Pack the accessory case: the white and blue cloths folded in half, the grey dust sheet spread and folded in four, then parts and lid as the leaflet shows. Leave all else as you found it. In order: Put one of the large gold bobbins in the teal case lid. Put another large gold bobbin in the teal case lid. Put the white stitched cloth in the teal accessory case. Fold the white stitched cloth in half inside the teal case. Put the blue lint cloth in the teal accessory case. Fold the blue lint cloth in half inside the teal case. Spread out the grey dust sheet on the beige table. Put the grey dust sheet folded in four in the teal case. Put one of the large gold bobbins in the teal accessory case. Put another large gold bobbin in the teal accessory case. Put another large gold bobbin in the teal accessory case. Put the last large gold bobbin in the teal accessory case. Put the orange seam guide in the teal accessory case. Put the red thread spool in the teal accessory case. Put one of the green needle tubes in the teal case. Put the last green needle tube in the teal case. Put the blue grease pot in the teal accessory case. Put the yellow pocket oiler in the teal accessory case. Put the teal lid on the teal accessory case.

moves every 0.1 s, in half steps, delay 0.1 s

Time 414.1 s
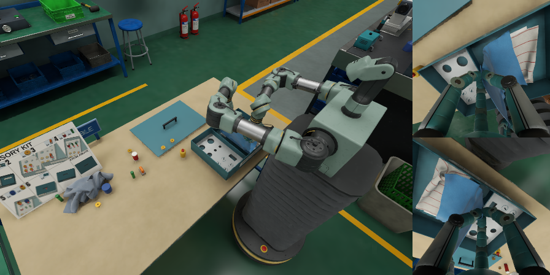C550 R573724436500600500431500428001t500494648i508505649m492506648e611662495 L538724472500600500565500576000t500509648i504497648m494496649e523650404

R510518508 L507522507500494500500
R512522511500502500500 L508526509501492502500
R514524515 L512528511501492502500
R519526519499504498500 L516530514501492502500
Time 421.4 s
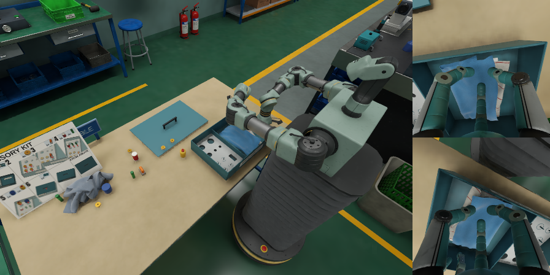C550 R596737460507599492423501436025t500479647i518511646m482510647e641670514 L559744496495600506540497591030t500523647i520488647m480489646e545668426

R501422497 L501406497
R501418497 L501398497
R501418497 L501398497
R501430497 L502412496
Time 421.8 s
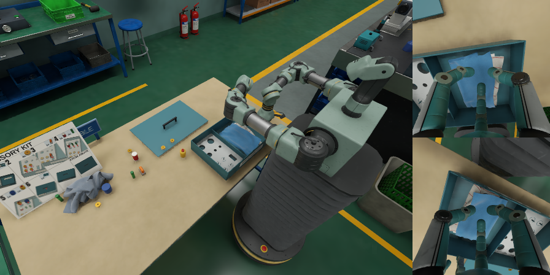C550 R596725460507599492423501436025t500479647i518511646m482510647e640663515 L559730496495600506540497591030t500523647i520488647m480489646e542658426

R501444497 L501430497e498466501
R501464497 L501454494
R501478497 L500474496
L500488496
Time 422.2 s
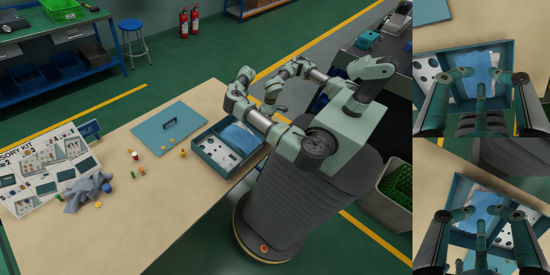C550 R596715460507599492423501436025t500479647i518511646m482510647e639656516 L559717496495600506540497591030t500523647i520488647m480489646e541650425

hold
hold
hold
R500498496t500504500i497498500m504498500 L501498497t500496500i497502500m503502500
R497500495501500502500t500505500m505497500 L500502496t500495500i496503500m504502500
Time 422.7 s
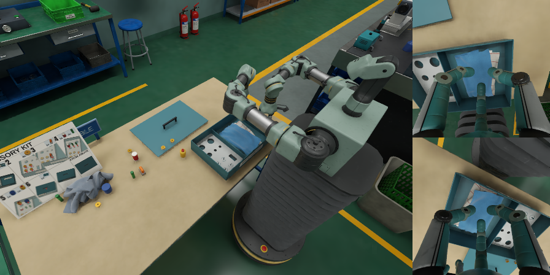C550 R596714460507599492423501436025t500479647i518511646m482510647e639655516 L559716496495600506540497591030t500523647i520488647m480489646e541650425

R492510491t500505500i496498500m505497500 L495510489499504498500t500495500i496503500m504502500
R486522485504498502500t500505500i496498500m505497500 L490520480497508499500t500495500i496503500m504502500
R477536479505496504500t500505500i496498500m505497500 L482534471496514498500t500495500i496502500m504502500
R468546473506496506500t500505500i496497500 L478546466496518498500t500495500i495502500m504502500
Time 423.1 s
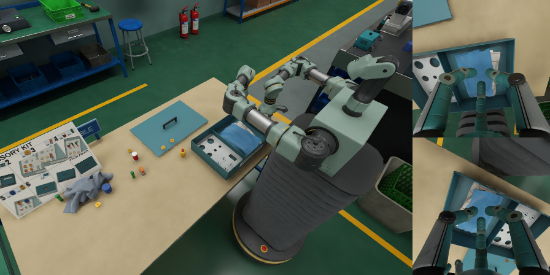C550 R595716460507600493423501436014t500485647i514508646m488507647e638656515 L559718495495600505542497591019t500517647i516491647m484491647e540651425

R462554470507496507500t500503500i496497500 L474556460495520496500t500495500i495502500m504503500
R461560468507496507500t500503498i496498498m505497497 L473558458495520496500i496503500m504503500
R462560467507494507500t500501500i498499500m500500499 L473560458495520496500t500497499i497502499m503502499
R465562470504496507500t500499500 L475560461495520496500t500494497i492505496m508504496
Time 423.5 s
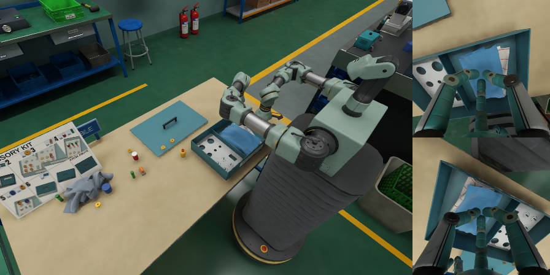C550 R589725456504600497425501434003t500491646i509505646m492504646e631662511 L554727489497600503551499586007t500510647i510494647m489494647e536655421

R471562473504496507500t500499501 L480560465498516497500t500501500i499500500m501500500
R477562479 L484560472499512498500t500502501
R483562485502498503500 L488562477499508498500
R488562489e491538482 L494562483
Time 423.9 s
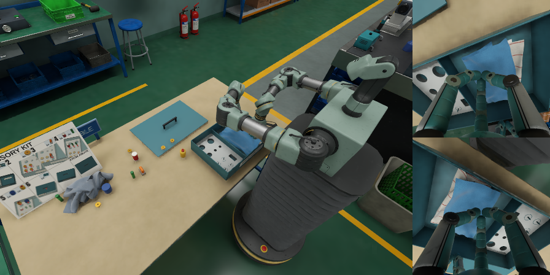C550 R583736451501600500426500433004t500490647i509505647m491505646e626669506 L550737484500600501560499580003t500510646i508495646m492495646e534662416

R490560492 L496560486
R495558492 L498556489
R497548495 L497548492
R500542496 L498542494
